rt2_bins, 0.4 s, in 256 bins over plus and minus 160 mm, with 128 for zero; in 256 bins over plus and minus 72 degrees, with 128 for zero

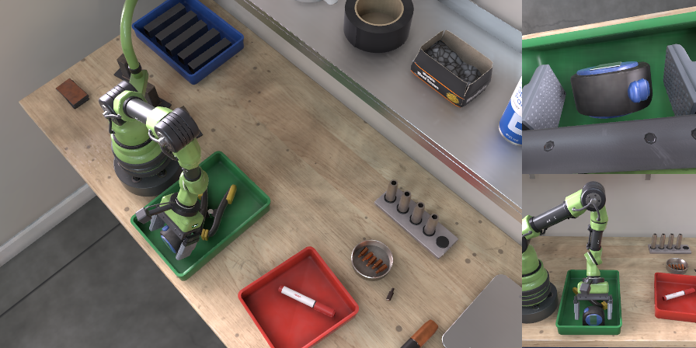R 92 -224 52, -41 -42 -81, -72 70 0, 91. Camera 430 -748 1290, -10 49 -87, 100 6 -8

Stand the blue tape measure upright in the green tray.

0 140 141 185 128 129 128 8
